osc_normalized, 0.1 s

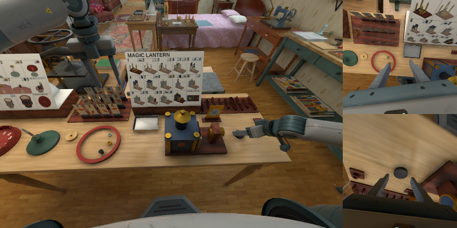R 476 -428 28, 49 11 -87, -22 98 0, 78. L 585 217 312, 0 0 -100, 18 -98 0, 68. Base. Camera 132 -7 621, 65 -5 -76, -8 -100 0

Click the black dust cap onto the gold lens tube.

[-0.003, 0.001, -0.021, 0.000, 0.000, 0.000, -0.21, 0.000, 0.000, 0.000, 0.000, 0.000, 0.000, -0.06, 0.000, 0.000, 0.000]
